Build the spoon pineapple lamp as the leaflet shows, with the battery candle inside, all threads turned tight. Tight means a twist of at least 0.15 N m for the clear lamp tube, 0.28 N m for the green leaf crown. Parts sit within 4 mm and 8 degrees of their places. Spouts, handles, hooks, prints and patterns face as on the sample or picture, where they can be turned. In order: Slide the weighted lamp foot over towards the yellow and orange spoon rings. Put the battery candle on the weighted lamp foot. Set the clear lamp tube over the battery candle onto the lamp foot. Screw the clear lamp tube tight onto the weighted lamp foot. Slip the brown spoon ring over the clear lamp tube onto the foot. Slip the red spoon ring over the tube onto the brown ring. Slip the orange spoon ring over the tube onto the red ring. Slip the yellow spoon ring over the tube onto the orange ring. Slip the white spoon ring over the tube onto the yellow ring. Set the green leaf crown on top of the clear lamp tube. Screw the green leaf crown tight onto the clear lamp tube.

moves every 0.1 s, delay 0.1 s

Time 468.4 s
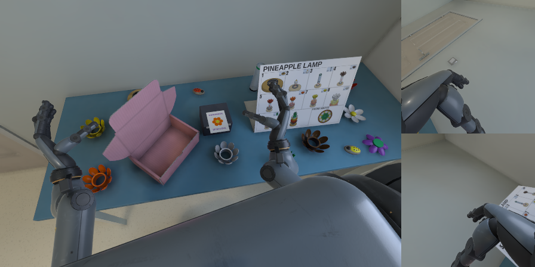C560 R544612343431483570570459558096t517487622i529606624m506607625r482607621e594601223 L412601319531487594590534475096t517513622i529394624m506393625r482393621e442615184 E482559

hold
L499501500
L495503498498501500500
L487507495495503501500
L477511492492505501500
L468513488489506501500
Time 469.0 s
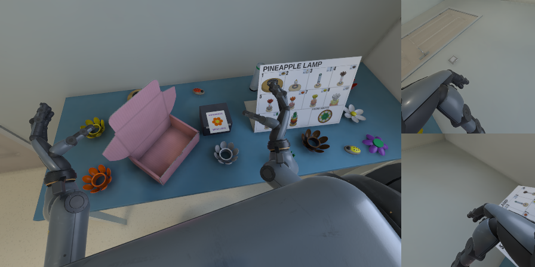C560 R544612343431483570570459558096t517487622i529606624m506607625r482607621e594601223 L408604318534492594589534470096t517513622i529394624m506393625r482393621e440614182 E482559

L460512485486507500500
L454508483484507500500
L449501482482506500500
L446491482481504500500e458469487
L447481484481502500500e458465490
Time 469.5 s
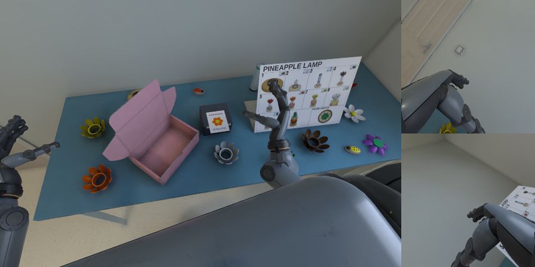C560 R544612343431483570570459558096t517487622i529606624m506607625r482607621e594601223 L385608309545518587585522452096t517513622i529394623m506393625r482393621e420604174 E482559

L451471487482501500500e459462493
L458463491483499500500e462461497
L466459496485498500500e466461501
L473456500487497501500e470462504
L482459502489497501500e476466506
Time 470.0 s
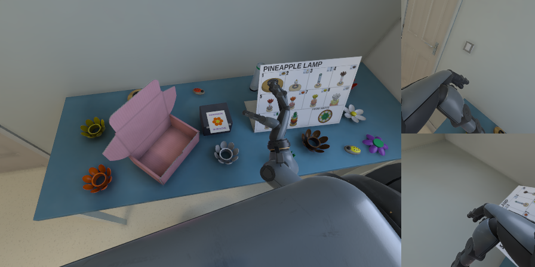C559 R544612343431482570570459558096t517487622i529606624m506607625r482607621e594601223 L362590304546543578585506447096t517513622i529394623m506393625r482393621e398582171 E482559

L489465503491497500500e482472506
L494471504494498500500e486477506
L497481503496498501500e491485504
L499490501e496493502
hold
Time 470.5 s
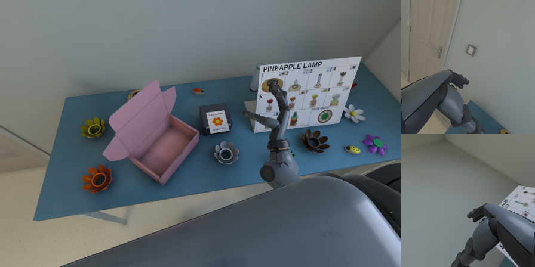C560 R544612343431483570570459558096t517487622i529606624m506607625r482607621e594600223 L357575306542553574587500451096t517513622i529394623m506393625r482393621e388568174 E482559

hold
hold
hold
R501498502499498500500e501499500
R502496505498494499500e502498500
R503494508496491497500e504497500 L500500500
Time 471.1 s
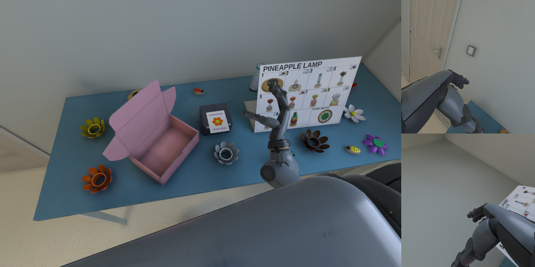C560 R544612344430483570569459559096t517487622i529606624m506607625r482607621e594600223 L357575306542553574587500451096t517513622i529394623m506393625r482393621e388568174 E482559

R506493512494488496500e506495500
R510492514490487495500e507493500
R516493516485489494500e508491499
R524495518481492493500e508491499
R533495518479497492500e508491500
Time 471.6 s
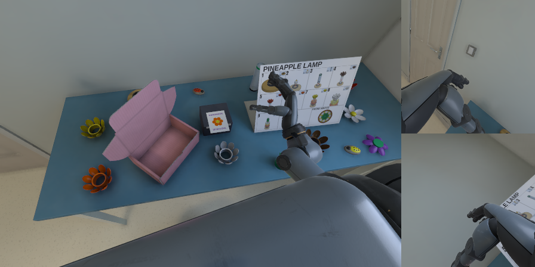C560 R548609350417499555552465578096t517487622i529606623m506607625r482607621e597597223 L357575306542553574587500451096t517513622i529394623m506393625r482393621e388568174 E482559

R543495518477503492500e508490499
R550493517477510493500e508491499
R556489515479516494500e507492499
R558484511482520495500e506492498
R556481506487522496500e504493498
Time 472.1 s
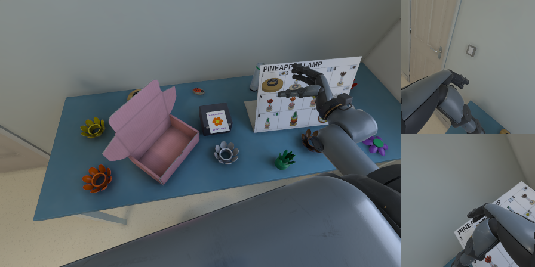C560 R572607359424532556557492582096t517487622i529606623m506607625r482607621e603591223 L357575306542553574587500451096t517513622i529394623m506393625r482393621e388568174 E482559

R550480503491521497500e503495499
R539482501495517499500e502498500
R526487500497512499500e501499500
R513494500499507500500e499501500
R503498500500502500500e499501500
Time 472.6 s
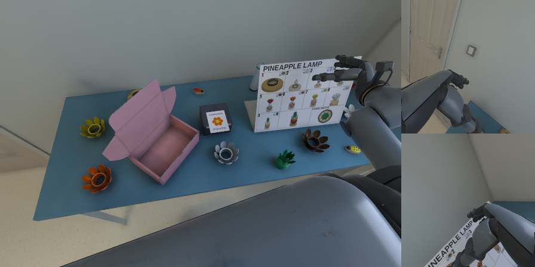C560 R596598361447545572581500559096t517487622i529606623m506607625r482607621e605588223 L357575306542553574587500451096t517513622i529394623m506393625r482393621e388568174 E482559

hold
hold
hold
R499500510498503499500 L501505500499504500500
R498500522495507497500 L502511500497508501500
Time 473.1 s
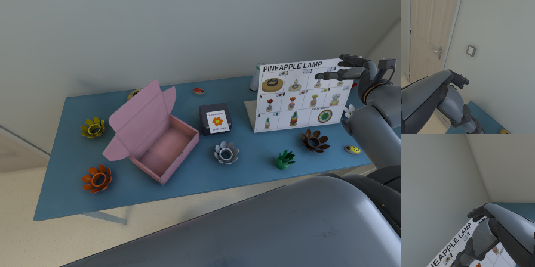C559 R597597362449546573582500557096t517487622i529606623m506607625r482607621e605588223 L357575306542553573587500450096t517513622i529394623m506393625r482393621e388568174 E482559

R497497532492510495500 L502517501496512503500
R496494538489511494500e513502556 L503522502495515504500
R497490538487511493500e518489561 L504523502494517504500
R499485536486510493500e517479563 L505523501494517505500
R500482532485508493500e514472561 L506522501495517506500
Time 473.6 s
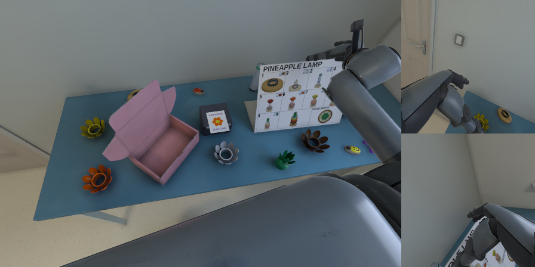C560 R597595379468563570591500541096t517487622i529606623m506607625r482607621e610590247 L359586305555562556571499430096t517513622i529394623m506393625r482393621e385564177 E482559

R501480530484506493500 L506523501495516507500
R502482527484505494500 L506522501495516507500
R502483524487504495500 L506522501495516508500e492498514
R503486519490502496500 L506522502496516508500e491497517
R503490514492501497500 L506521503496516508500
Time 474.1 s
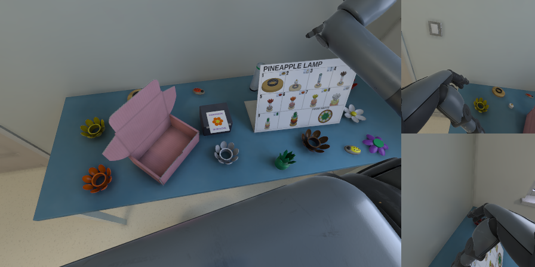C560 R598586393482582554595500532096t517487622i529606623m506607625r482607621e614574276 L363599305560573532547500412096t517513622i529394623m506393625r482393621e381565184 E482559

R502495507 L507520502496515509500
R500498502 L507519502497515509500
R500500500 L506516503498513509500
L505513503498511508500
L504511502498508506500
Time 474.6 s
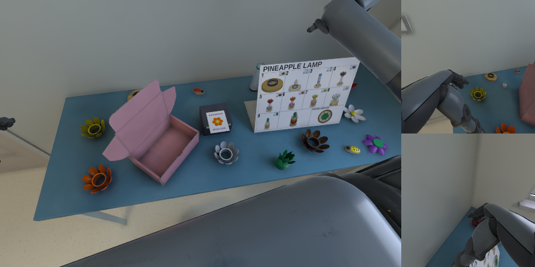C560 R599585396484586549595500531096t517487622i529606623m506607625r482607621e613570282 L366609307553584512522500402096t517513622i529394623m506393625r482393621e377566193 E482559

L503508502499506504500
hold
L500501500500501501500
L500500500
hold
hold
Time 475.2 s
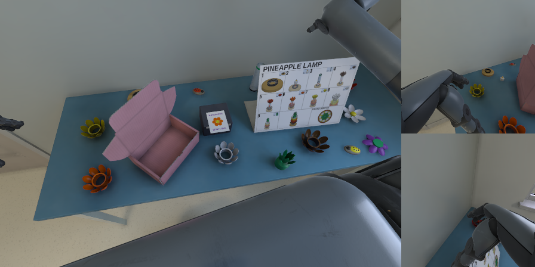C560 R599585396484586549595500532096t517487622i529606623m506607625r482607621e613570282 L367612307550587507515499401096t517513622i529394623m506393625r482393621e376566196 E482559

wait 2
B502500496
B508500484
B516500467
R501502502 L501501503 B525499450
R502503503 L501501505 B531498438
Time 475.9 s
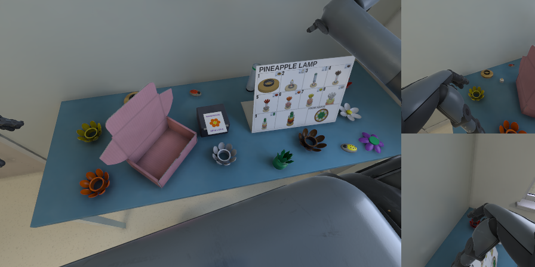C559 R599584397484585550595500532096t517487622i529606623m506607625r482607621e613570284 L367612308550587507515500401096t517513622i529394623m506393625r482393621e376566197 E482559

B534498431
R502501501 L501500502500501500500 B535498431
R502499499500501500500 B534498435
B530498441
R499500499500500500500 B523499453
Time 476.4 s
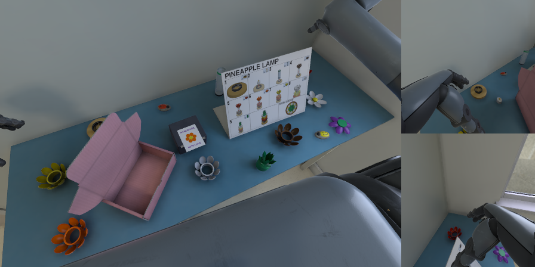C560 R599585396484586549595500531096t517487622i529606623m506607625r482607621e613570282 L367612307550586507514500401096t517513622i529394623m506393625r482393621e376566196 E482559

L500499498 B517499469
R499498498 B508499486
R498497499 L499499496500499500500
hold
hold
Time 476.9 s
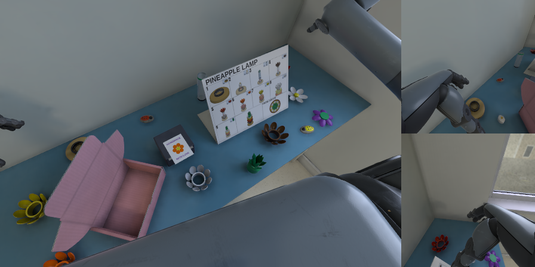C560 R599585396484586549595500531096t517487622i529606623m506607625r482607621e613570282 L367612307550587506514499401096t517513622i529394623m506393625r482393621e376566195 E482559

hold
hold
hold
R500500499
hold
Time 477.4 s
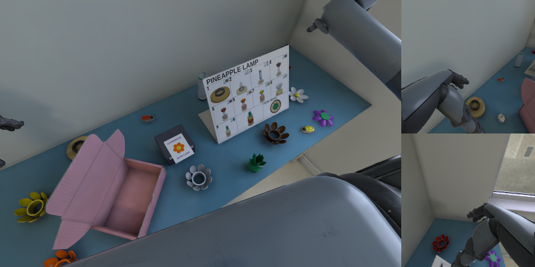C560 R599585396484586549595500531096t517487622i529606623m506607625r482607621e613570282 L367612307550587507515499401096t517513622i529394623m506393625r482393621e376566196 E482559

hold
B500500500
Lt500502499i500497498m500499499
Lt500509496i501489495m500493497r500497498
Lt500516491i502481488m500485491r499489494
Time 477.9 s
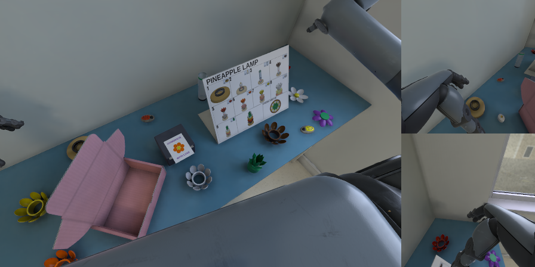C560 R599585396484586549595500531096t517487622i529606623m506607625r482607621e613570282 L367612307550587507515499401096t517513622i529394623m506393624r482393621e376566196 E482559

Lt500521486i503478484m500483488r498485491
Lt500516488i502487489m500484487r498484489
Lt500514490i501493493m500489491r499490492
Lt499513490i500497497r499494494
Lr499494495
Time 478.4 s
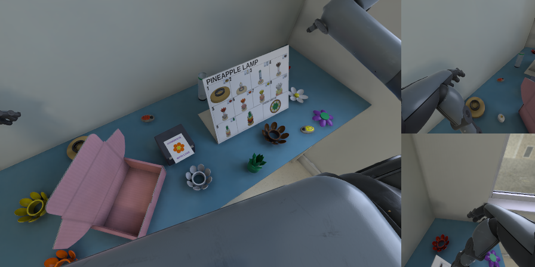C560 R599585396484586549595500531096t517487622i529606623m506607625r482607621e613570282 L367612307550587507515499401096t517530613i532372608m506371609r480375609e376566196 E482559

hold
Lt500499501i500503503m500502502r500502502
L501506503500503502500t500494506i499509507m500507507r501509507
L502513507500507504500t500489509i498513510m500512510r501513510
L504521511500511507500t500490507i499512509m500513509r501511508
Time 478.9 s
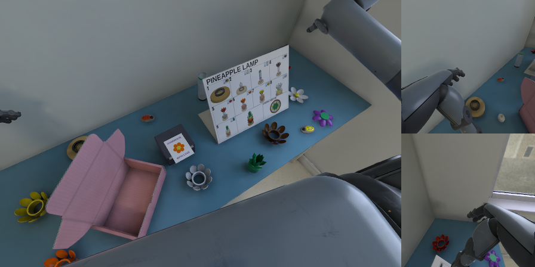C559 R599585396484586549595500531096t517487622i529606623m506607625r482607621e613570283 L367614308548587505511500401096t517533610i531376611m506373612r480376610e375567199 E482559

L505526513500514509500t500495504i499505504m500507504r501505504
L507529512500516510500i500504503m500505503r500503502
L509529510501517510500i500502501
L510530508502517510500t500499500
L510529508503516510500t500498500
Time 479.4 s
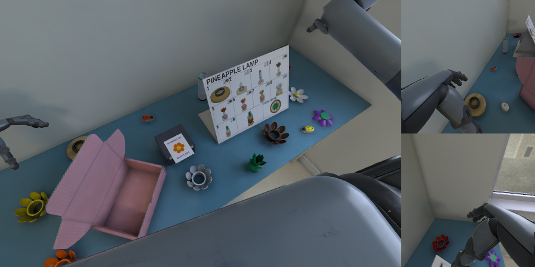C560 R599585396484586549595500531096t517487622i529606623m506607625r482607621e613570282 L370627313535594495486499401096t517525616i530385618m506384620r481384616e375574207 E482559

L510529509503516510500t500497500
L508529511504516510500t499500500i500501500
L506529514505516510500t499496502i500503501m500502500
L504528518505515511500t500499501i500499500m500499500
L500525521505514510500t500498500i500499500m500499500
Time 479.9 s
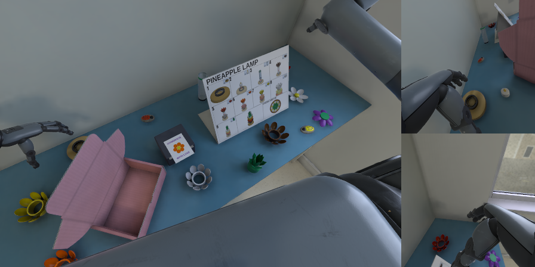C560 R599585396484586549595500531096t517487622i529606623m506607625r482607621e613570282 L374643319515599493457500410096t517523617i530387619m506385620r481385616e377582217 E482559

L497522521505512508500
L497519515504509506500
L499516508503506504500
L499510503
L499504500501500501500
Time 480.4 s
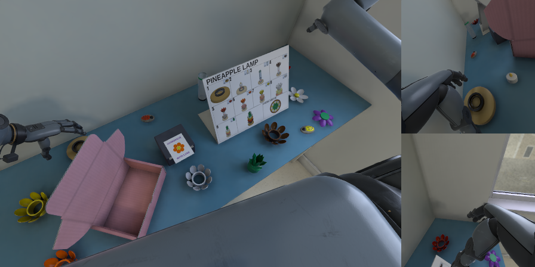C560 R599585396484586549595500531096t517487622i529606623m506607625r482607621e613570282 L373655327501600499440500420096t517521617i530386619m506385620r481385616e381588227 E482559

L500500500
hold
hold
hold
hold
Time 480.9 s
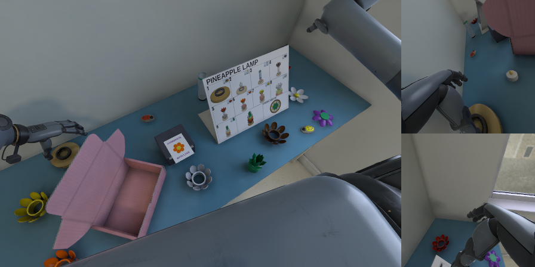C560 R599585396484586549595500531096t517487622i529606623m506607625r482607621e613570282 L373656328500600500440500420096t517521617i530386619m506385620r481385616e381588228 E482559

hold
L493499493500503500500
L486498487500507500500
L477497484500509500500
L470496485500510500500
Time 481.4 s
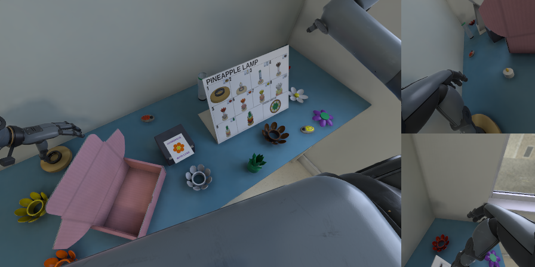C560 R599585396484586549595500531096t517487622i529606623m506607625r482607621e613570282 L370656325500600500436500423096t517521617i530386619m506385620r481385616e380588227 E482559

L468494489500509500500
L473496494500507500500
L481501498500505500500
L489506500500504500500
L496506500
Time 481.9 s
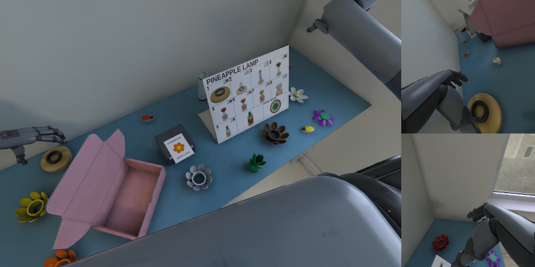C560 R599585396484586549595500531096t517487622i529606623m506607625r482607621e613570282 L356654320500600500425500433096t517521617i530386619m506385620r481385616e380585233 E482559

hold
hold
hold
hold
hold
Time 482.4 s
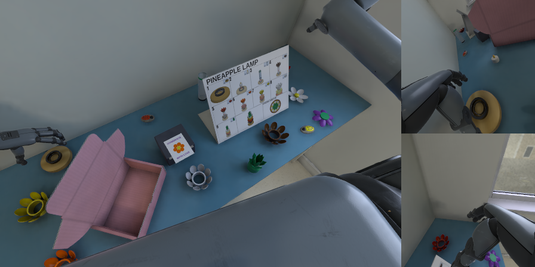C560 R599585396484586549595500531096t517487622i529606623m506607625r482607621e613570282 L355656320500600500424500435096t517521617i530386619m506385620r481385616e380585235 E482559

hold
L500514500
L500526500
L500530500
L499525500
L500520500
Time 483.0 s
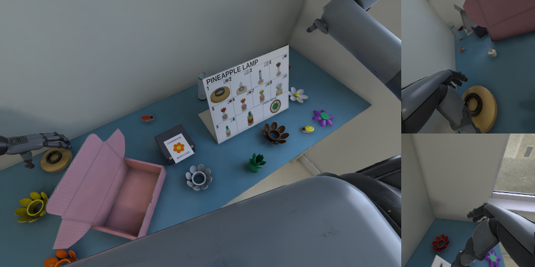C560 R599585396484586549595500531096t517487622i529606623m506607625r482607621e613570282 L355666320500600500424500435096t517521617i530386619m506385620r481385616e383588240 E482559

L500515500
hold
L500502500
hold
hold
hold
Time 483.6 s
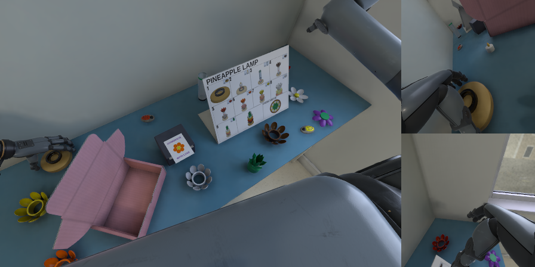C560 R599585396484586549595500531096t517487622i529606623m506607625r482607621e613570282 L355671320500600500424500435096t517521617i530386619m506385620r481385616e386589244 E482559

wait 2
L500501500
L500503500
L500504500
L500504500
L500504500
L500504500
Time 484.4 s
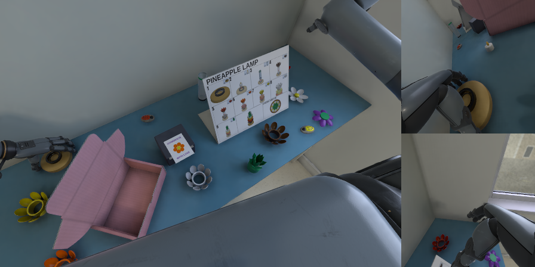C560 R599585396484586549595500531096t517487622i529606623m506607625r482607621e613570282 L355673320500600500424500435096t517521617i530386619m506385620r481385616e386589245 E482559

L500500500
hold
hold
hold
hold
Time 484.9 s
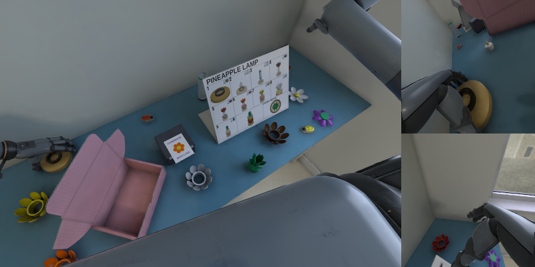C560 R599585396484586549595500531096t517487622i529606623m506607625r482607621e613570282 L355673320500600500424500435096t517521617i530386619m506384620r481385616e386589246 E482559

hold
Lt500498502i500504502m500504502r500504502
Lt500492505i499509505m500510505r501509505
Lt500489506i499511506m500513505r501512504
L499501499t500488505i499512504m500514504r501511503
Lt500500499i500502501m500514502r501510501
Li500499500m500512501
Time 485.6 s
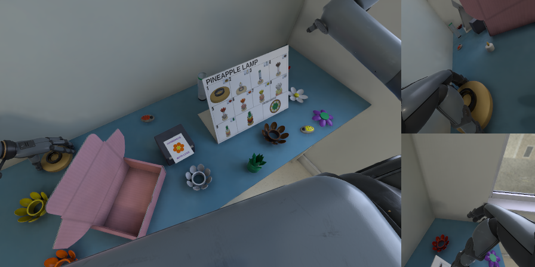C559 R599585396484586549595500531096t517487622i529606623m506607625r482607621e613570283 L355672320500600501424501435096t516517620i529393623m506392624r482397621e386589246 E482559

Lt501496502i500502501m500501501r500502500
Lt501486506i500505502m500501501
hold
L499503499i500506502m500503501
L500502499t500490503i499507503m500504501
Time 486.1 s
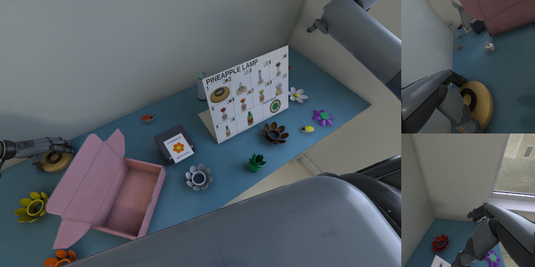C559 R599585396484586549595500531096t517487622i529606623m506607625r482607621e613570283 L355672320501600501424501435096t517516621i529393623m506394624r483401621e386589246 E482559

Lt500491503
L498502497499499500500
L493502490499497500500
L487502482499495501500
L481502476499493501500
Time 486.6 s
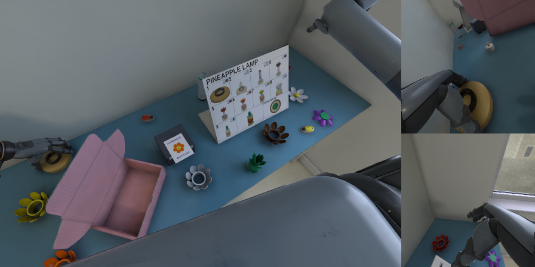C560 R599585396484586549595500531096t517487622i529606623m506607625r482607621e613570282 L354672319501600501426501433096t515516620i529393623m506394624r483401621e385589243 E482559

L476502472499491500500
L474502472499491500500
L474502473499491501500
L474502473499490501500
L475502472499490501500
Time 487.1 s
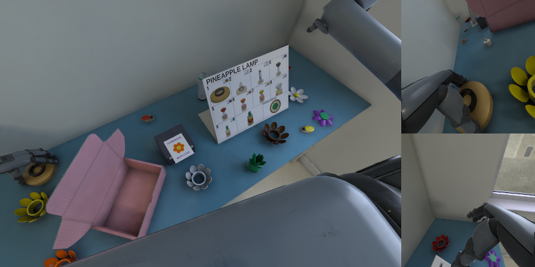C560 R599585396484586549595500531096t517487622i529606623m506607625r482607621e613570282 L343672306501600500436501423096t516516620i529393623m506394624r483401621e382589234 E482559

L476502471499491500500
L476502470499491500500
L479502470499491501500
L481502468499491501500
L484502466499492500500
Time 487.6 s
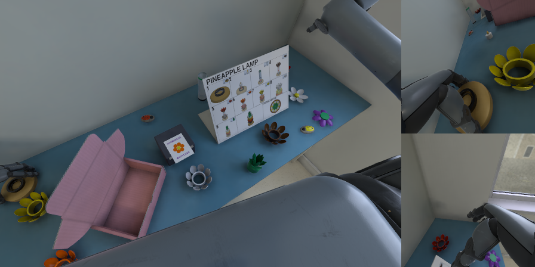C560 R599585396484586549595500531096t517487622i529606623m506607625r482607621e613570282 L331672291501600500450501413096t516516620i529393623m506394624r483401621e380588225 E482559

L486502465499492500500e498495475
L490503465499493501500e498494470
L494502463499493501500t502491503i499508502e500495467
L498503462499493500500e503495466
L500503462499494500500
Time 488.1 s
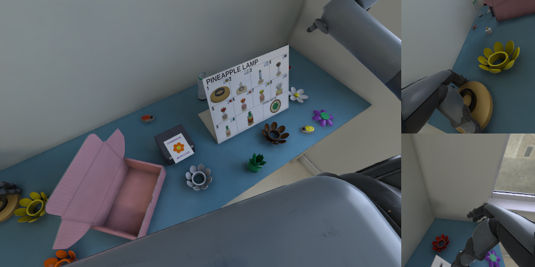C560 R599585396484586549595500531096t517487622i529606623m506607625r482607621e613570282 L325672274500600500463500407096t516516621i529393623m506394624r483401621e380586211 E482559

L504503463499495500500
L507503463499495500500
L511503464499496500500
L514503465498496500500
L518503468498496500500e509485467
